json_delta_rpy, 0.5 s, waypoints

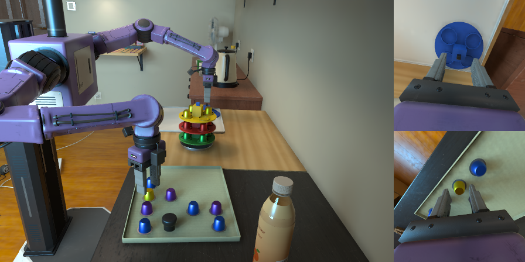R 391 -424 48, 0 0 -100, 62 79 0, 42. L 624 289 88, 0 0 -100, 7 100 0, 56. Base. Camera 457 -1099 490, 8 92 -38, 100 -7 3

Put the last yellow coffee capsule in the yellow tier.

{"right": {"position": {"x": 0.1, "y": -0.4, "z": -19.9}}, "left": {"position": {"x": 0.1, "y": 0.1, "z": -0.1}}}
